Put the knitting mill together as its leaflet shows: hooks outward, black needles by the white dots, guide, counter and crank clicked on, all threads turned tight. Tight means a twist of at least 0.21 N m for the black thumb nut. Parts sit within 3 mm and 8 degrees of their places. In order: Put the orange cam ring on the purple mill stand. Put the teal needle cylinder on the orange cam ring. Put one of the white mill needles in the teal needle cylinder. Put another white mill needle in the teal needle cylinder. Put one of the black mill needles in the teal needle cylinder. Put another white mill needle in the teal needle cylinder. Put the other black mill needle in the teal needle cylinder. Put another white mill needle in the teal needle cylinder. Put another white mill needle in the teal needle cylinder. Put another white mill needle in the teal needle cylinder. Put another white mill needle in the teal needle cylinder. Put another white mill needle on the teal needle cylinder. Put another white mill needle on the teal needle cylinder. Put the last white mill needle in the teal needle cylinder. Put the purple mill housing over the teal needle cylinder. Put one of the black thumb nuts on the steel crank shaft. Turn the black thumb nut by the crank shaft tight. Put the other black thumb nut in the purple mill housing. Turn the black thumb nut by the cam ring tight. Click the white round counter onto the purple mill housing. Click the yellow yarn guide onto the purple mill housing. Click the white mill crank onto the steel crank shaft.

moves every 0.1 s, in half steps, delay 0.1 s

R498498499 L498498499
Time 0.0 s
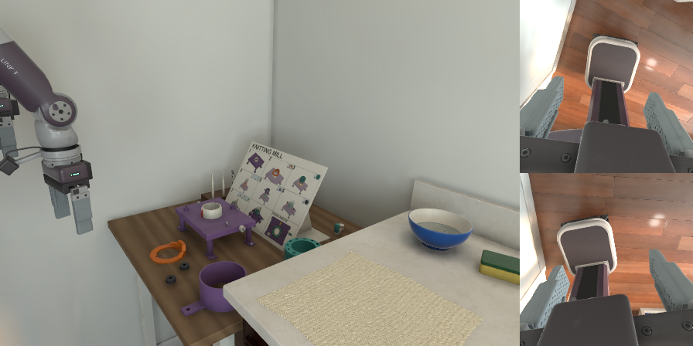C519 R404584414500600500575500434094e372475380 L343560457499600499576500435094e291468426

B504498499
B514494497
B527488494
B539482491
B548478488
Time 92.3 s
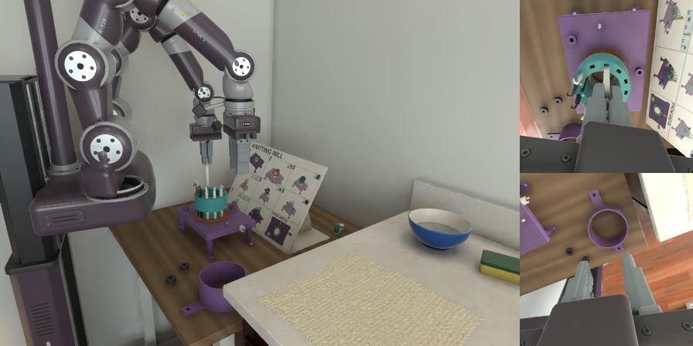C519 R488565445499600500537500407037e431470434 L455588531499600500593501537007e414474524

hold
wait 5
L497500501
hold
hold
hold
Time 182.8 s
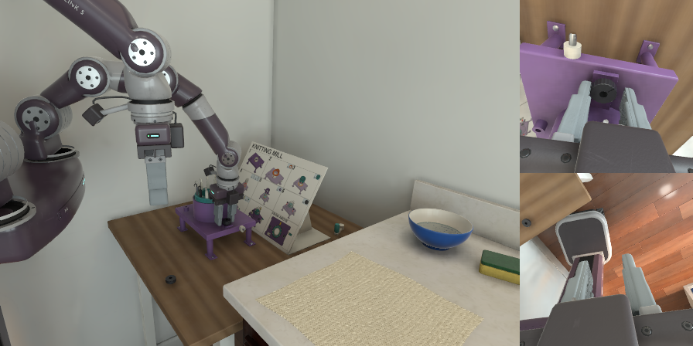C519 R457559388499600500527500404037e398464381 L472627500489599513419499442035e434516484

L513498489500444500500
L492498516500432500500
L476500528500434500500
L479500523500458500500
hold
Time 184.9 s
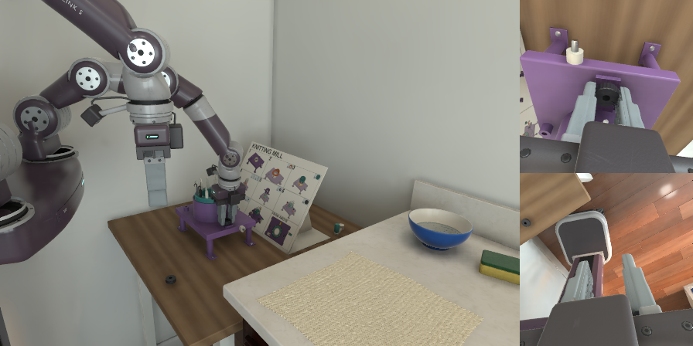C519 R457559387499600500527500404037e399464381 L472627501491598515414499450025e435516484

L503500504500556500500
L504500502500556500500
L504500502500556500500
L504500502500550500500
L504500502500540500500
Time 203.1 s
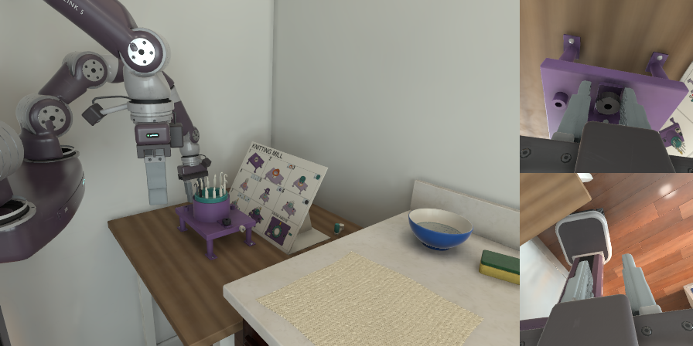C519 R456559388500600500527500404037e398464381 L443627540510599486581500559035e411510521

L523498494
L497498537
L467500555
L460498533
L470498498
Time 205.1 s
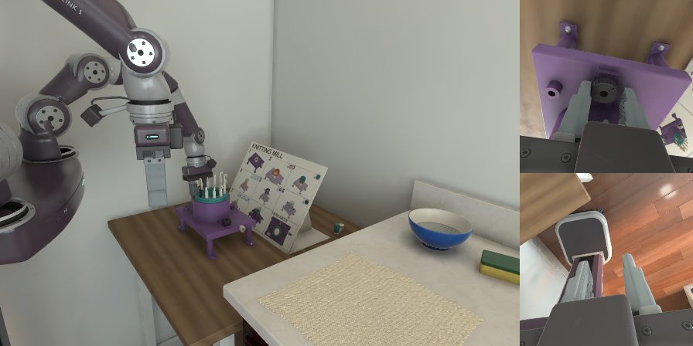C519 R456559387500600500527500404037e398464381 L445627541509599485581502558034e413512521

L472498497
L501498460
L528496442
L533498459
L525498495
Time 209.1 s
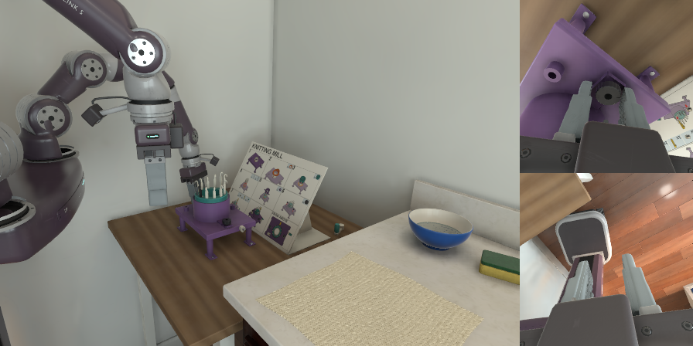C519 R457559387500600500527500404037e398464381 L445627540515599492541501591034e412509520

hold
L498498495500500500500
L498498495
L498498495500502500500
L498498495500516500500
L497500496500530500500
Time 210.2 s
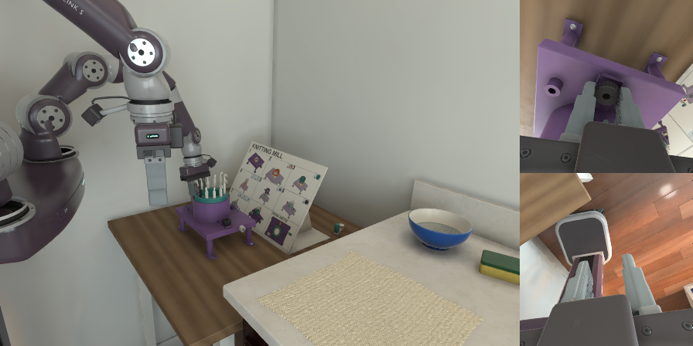C519 R457559387499600500527500404037e398464381 L445627540511599487574501568026e412511521

L495500497500556500500
L495500497500556500500
L495500497500556500500
L495500497500556500500
L495500497500554500500
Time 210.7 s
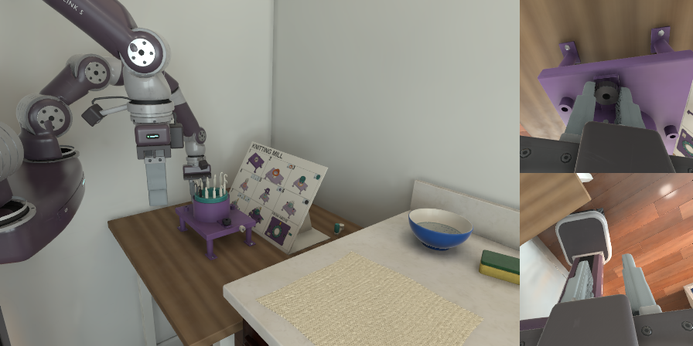C519 R457559387499600500527500404037e398464381 L444627540503598483598501521026e414513521

L496500500500546500500
L496500500500536500500
L496500498500520500500
hold
L496500498499502502500
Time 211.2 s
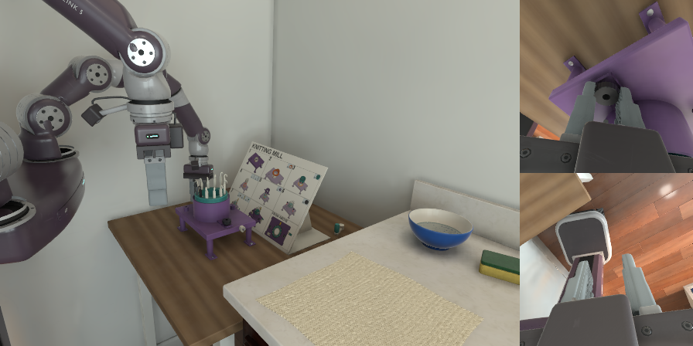C519 R457559387500600500527500404037e398464381 L444627540497598483599500485026e415514520

hold
hold
L496500498500498500510
L496500498500498500508
hold
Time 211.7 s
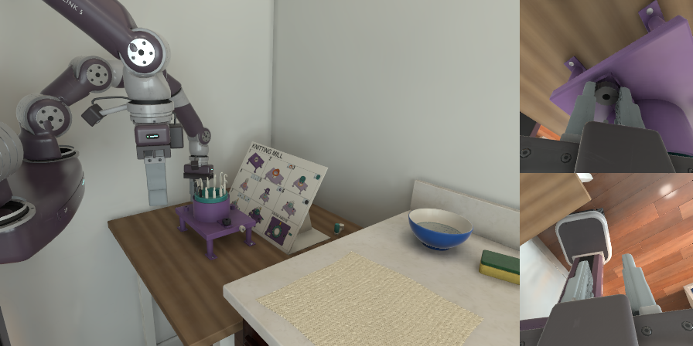C519 R457559387500600500527500404037e398464381 L444627540496598482599501483036e415515521

hold
L500496500500492500500
L496496507502456501500
L490496515502418501500
L481496515501400498500
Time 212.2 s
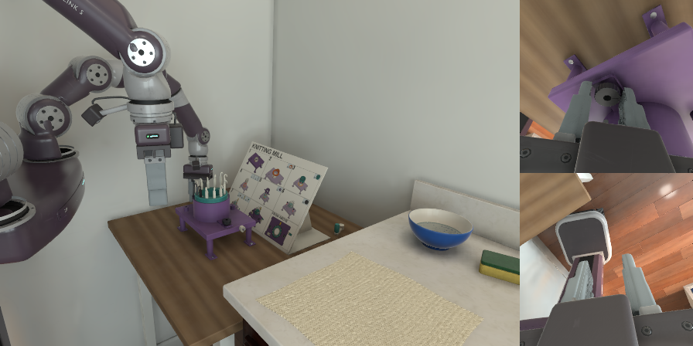C519 R457559387499600500527500404037e398464381 L443627540498598482600501498034e414514521

L479498505501404498500
L498498474500438500500
L524498450
L534498461
L527498496
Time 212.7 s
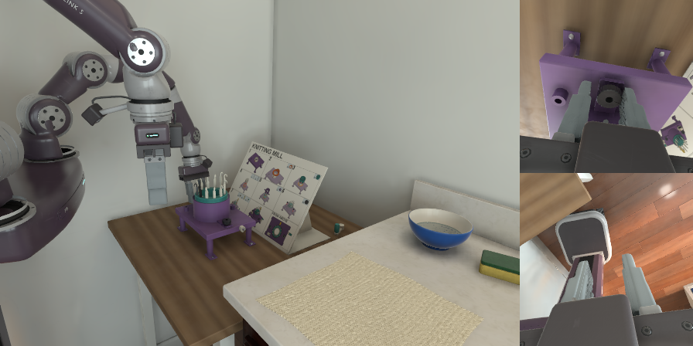C519 R456559388500600500527500404037e398464381 L444627539510599486581500559035e412510520

L497496535
L468498553500500500500
L463496537
L470498502
L500500462
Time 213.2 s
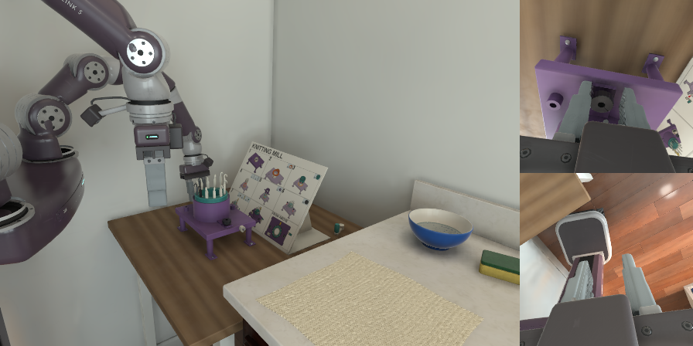C519 R456559387500600500527500404037e398464381 L442627544509599486581501559034e411512523

L530498443
L536498458
L527498492
L497496535
L467498555498496499500
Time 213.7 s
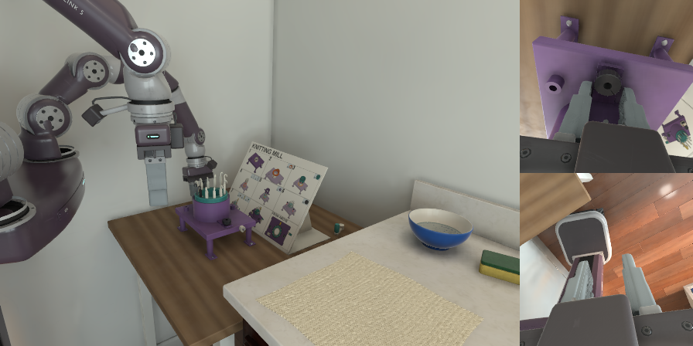C519 R457559387499600500527500404037e398464381 L447627537509599486581501558034e414512519

L467496546501472498500
L483498516504446497500
L505498487503434499500
L521498473502434501500
L519498476502458501500
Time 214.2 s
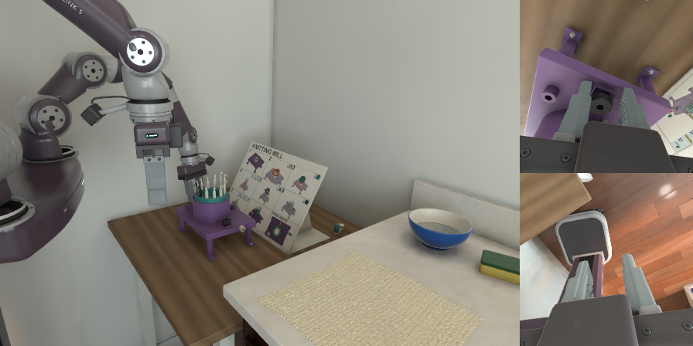C519 R456559387500600500527500404037e399464381 L442627543513598489557501582034e410510522

hold
hold
hold
hold
hold
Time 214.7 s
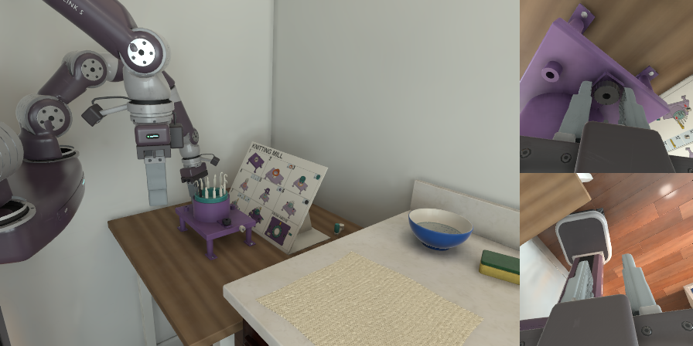C519 R456559387500600500527500404037e398464381 L445627540515599492541501591034e412509520

L499498497500500500466
hold
hold
hold
L496498498501508498500
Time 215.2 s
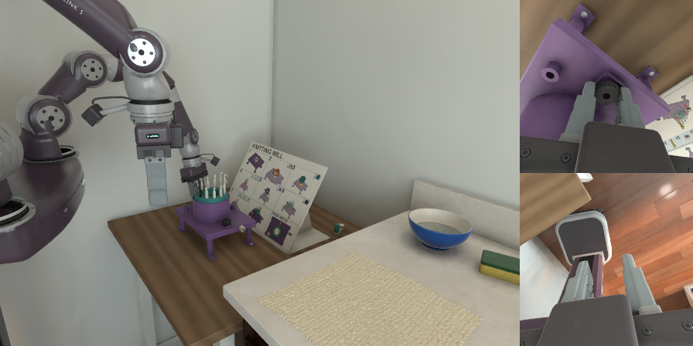C519 R457559387500600500527500404037e398464381 L445627540515599492541501591026e412509520

L496498498501522498500
L496498498500536500500
L496498498499546502500
L496498498500554500500
L495498497500558500500
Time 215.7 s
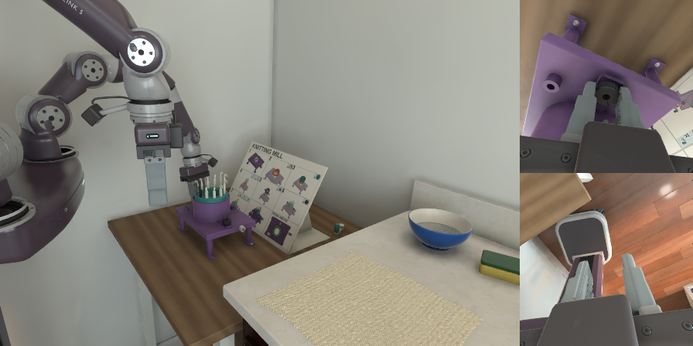C519 R457559387500600500527500404037e398464381 L444627540512599488566501576025e412510520

L495498497500558500500
L496500495500558500500
L496500495500558500500
L496498495500558500500
L496498495500558500500
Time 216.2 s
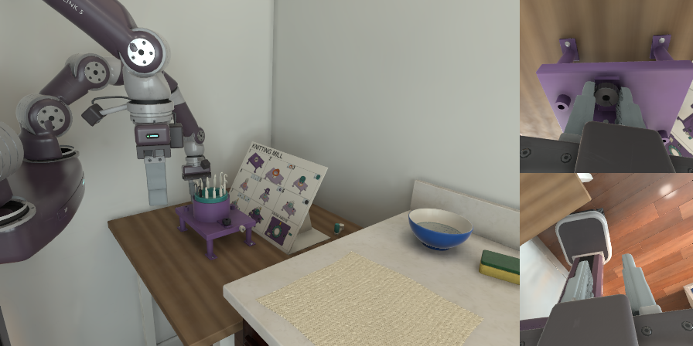C519 R457559387500600500527500404037e398464381 L444627540505598483595501532027e413513521

L496500495500556500500
L495500497500552500500
L495498497500544500500
L495498497500528500500
hold
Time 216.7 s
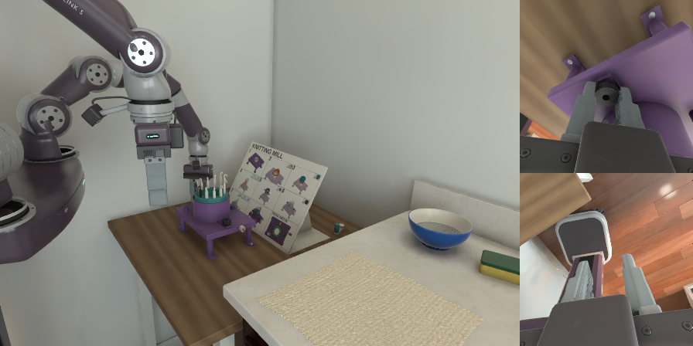C519 R457559387499600500527500404037e398464381 L444627540497598482599500488025e415514521

hold
L496498495500504500519
hold
hold
hold
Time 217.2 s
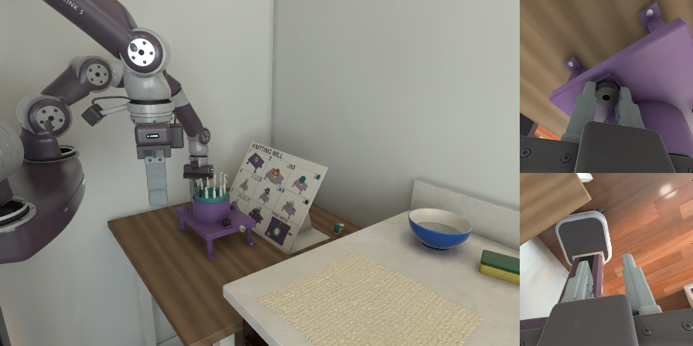C519 R457559387500600500527500404037e398464381 L444627540497598482599500485025e415514520

hold
L498498499
L500496500
L500484504
L494472511
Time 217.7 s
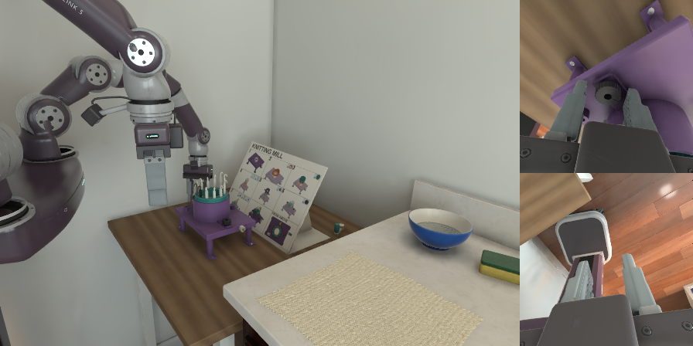C519 R457559387500600500527500404037e398464381 L443627540497598482599500484044e415515521

L482470529
L469476551
L454500571502502501500
L445524579
L445546579500502500500
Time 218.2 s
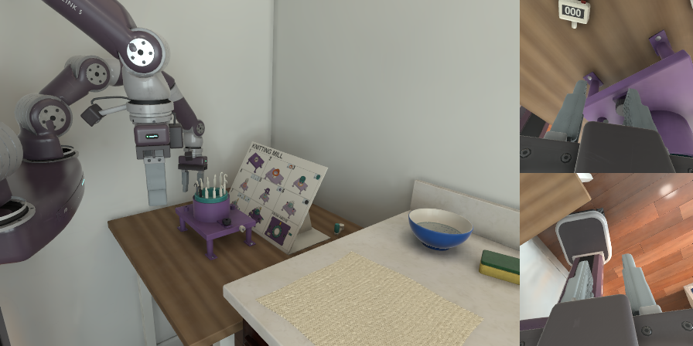C519 R456559387500600500527500404037e398464381 L436623552497598483599500483044e410513526

L448562572501502498500
L459564556503502499500
L471554537
L486532518
L494510503
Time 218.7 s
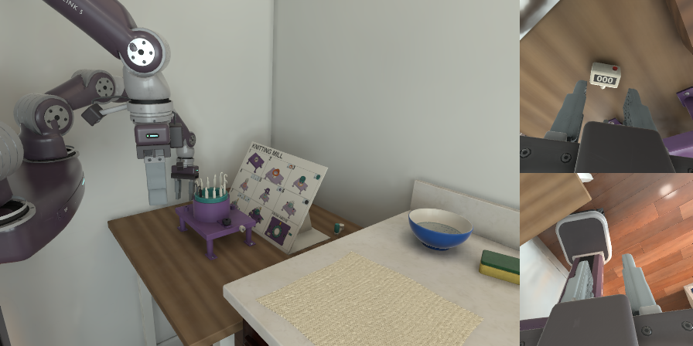C519 R456559387500600500527500404037e398464381 L425638568497598482598500481044e403530536

hold
hold
L499498497500500500510
hold
hold
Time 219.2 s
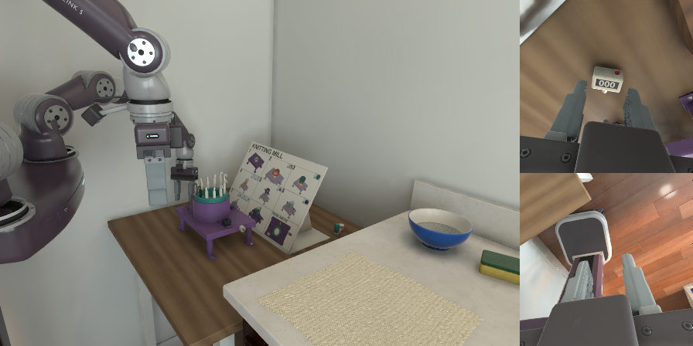C519 R456559387500600500527500404037e398464381 L425639568497598482598500481054e403531537

hold
L499498497
L499508497
L500522496
L499534493
L499540493
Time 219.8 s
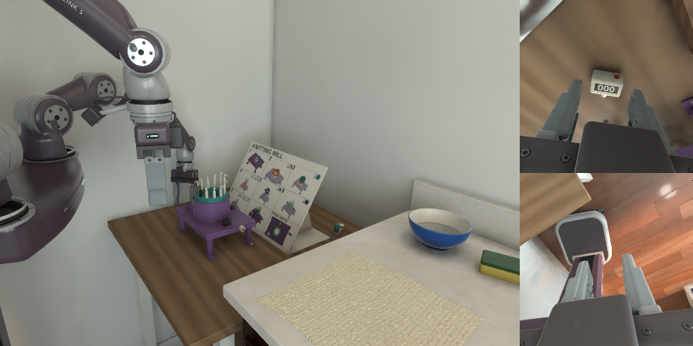C519 R456559387500600500527500404037e398464381 L425642568497598482598500481054e403534537

L499536493503502499500
L497530492
L497520494
L498512495
L499504497
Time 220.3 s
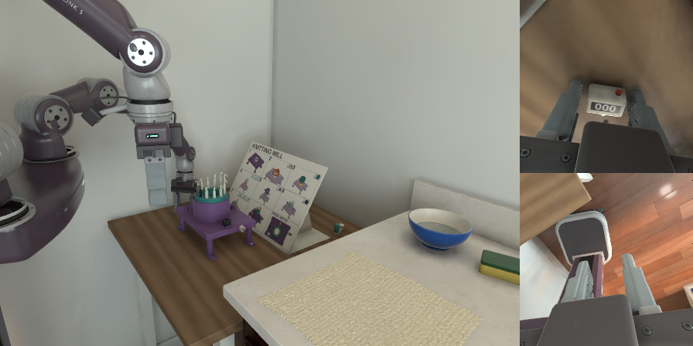C519 R456559387500600500527500404037e398464381 L425651566497599483598500481054e403541537

hold
hold
L499502497498500499460
L499502497498500499460
L501502498500500500460
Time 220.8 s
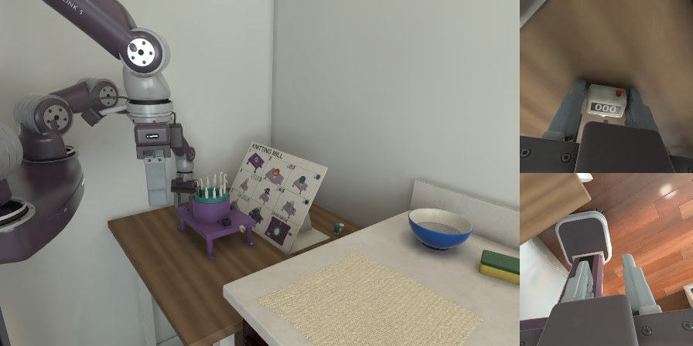C519 R456559387500600500527500404037e399464381 L425651566497599483598500481038e403541537

L499502497500500500490
L499502497500500500490
L499502497500500500490
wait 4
L499484497
L499462497
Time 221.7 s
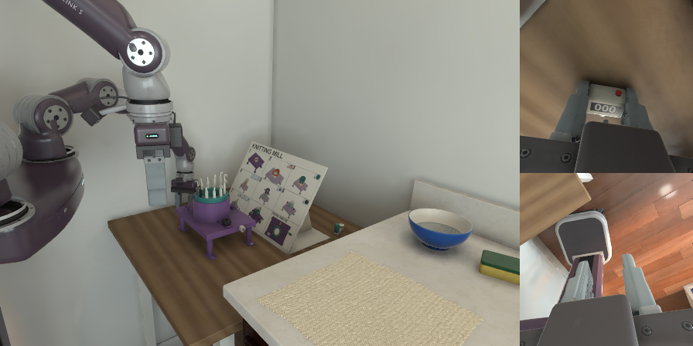C519 R456559387500600500527500404037e399464381 L425651566497599483598500481039e403541537

L499434497
L497416496
L497412496
L497424496
L498456499
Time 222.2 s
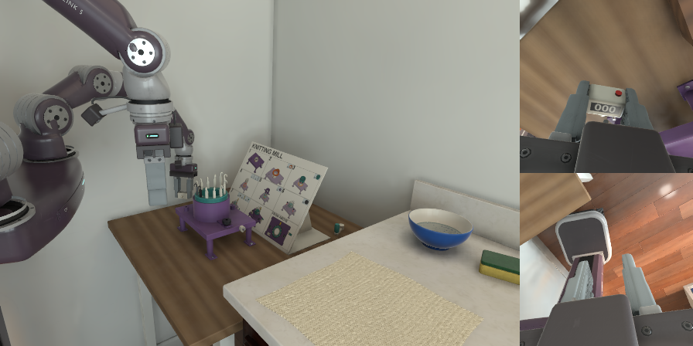C519 R456559387500600500527500404037e398464381 L425632566497599484598500481039e403525535

L498484499
hold
hold
R497498496 L499496497
R497490496e500490500 L499488497e496496498
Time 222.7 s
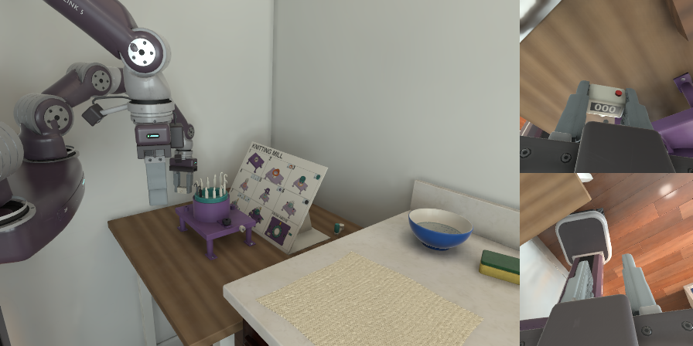C519 R457559387499600500527500404037e399464381 L425629566496599483598500481039e402521535

R497476496e502476501 L499474497e498482499
R499462497e502462501 L498460499e500464500
R499452497e500454500 L498450499e500454500
R497442496e496452500 L499440497e498446499
R497446496e496454500 L499444497e498450499
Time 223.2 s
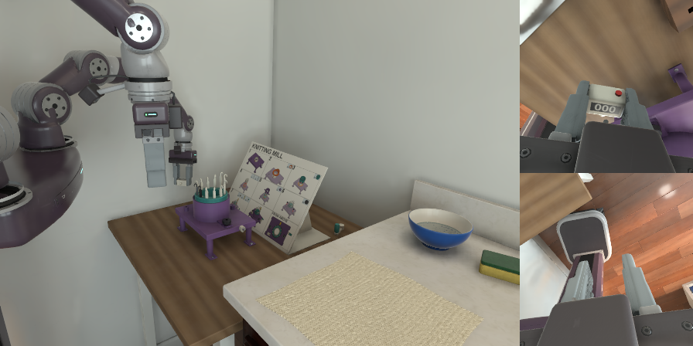C519 R457549387500600500527500404037e398457381 L425620566496599483598500481039e402514534

R499454497e500456500 L499452497e499456502
R499458497e502456501 L498456499e499458502
R499456497e502456501 L498454499e499458502
R497460496e502456501 L499458497e499460502
R496472498e506460501 L499470497e501470503
